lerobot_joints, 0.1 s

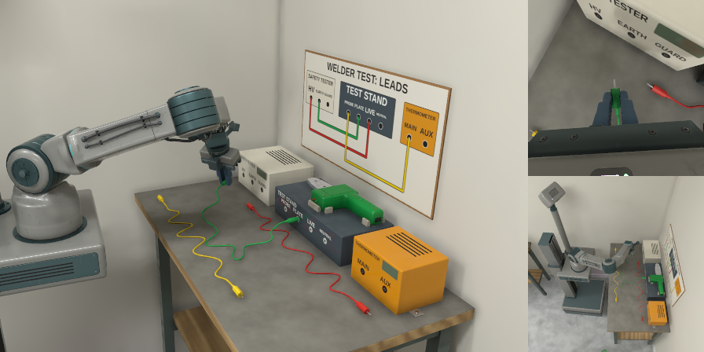R joints 34 68 77 113 94 -50 39, 558 204 879, 25 28 -93, 66 -75 -5, 13. Torso joints 513. Base. Camera 114 -1236 1482, 34 87 -36, 93 -36 1
{"j1.pos": 34.0, "j2.pos": 68.2, "j3.pos": 76.6, "j4.pos": 113.3, "j5.pos": 93.8, "j6.pos": -50.2, "j7.pos": 39.3, "grip.pos": 12, "t1.pos": 512.9, "forward.pos": 0.0, "left.pos": 0.0, "turn_left.pos": 0.0}

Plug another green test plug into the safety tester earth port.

{"j1.pos": 30.8, "j2.pos": 66.4, "j3.pos": 74.9, "j4.pos": 112.2, "j5.pos": 91.6, "j6.pos": -50.6, "j7.pos": 51.9, "grip.pos": 0, "t1.pos": 512.9, "forward.pos": 0.0, "left.pos": 0.0, "turn_left.pos": 0.0}
